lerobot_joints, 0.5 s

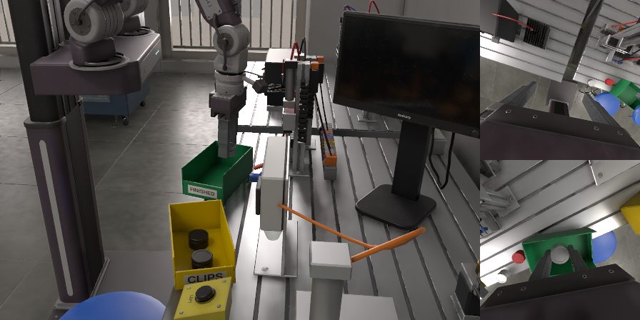R joints 23 43 110 0 31 -4, 384 -325 96, -5 2 -100, -32 -95 -1, 39. L joints -13 15 101 0 65 13, 399 110 306, 0 0 -100, 0 -100 0, 110. Torso joints 730. Camera 426 -1397 569, -1 91 -43, 100 1 0
{"right_j1.pos": 23.1, "right_j2.pos": 42.6, "right_j3.pos": 109.7, "right_j4.pos": 0.3, "right_j5.pos": 30.6, "right_j6.pos": -4.4, "right_grip.pos": 35, "left_j1.pos": -12.6, "left_j2.pos": 14.6, "left_j3.pos": 100.7, "left_j4.pos": 0.2, "left_j5.pos": 64.6, "left_j6.pos": 12.6, "left_grip.pos": 100, "t1.pos": 730.4}

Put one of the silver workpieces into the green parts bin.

{"right_j1.pos": 26.2, "right_j2.pos": 54.6, "right_j3.pos": 106.7, "right_j4.pos": -1.3, "right_j5.pos": 21.5, "right_j6.pos": -5.0, "right_grip.pos": 0, "left_j1.pos": -12.7, "left_j2.pos": 14.6, "left_j3.pos": 100.8, "left_j4.pos": 0.1, "left_j5.pos": 64.6, "left_j6.pos": 12.7, "left_grip.pos": 100, "t1.pos": 730.5}
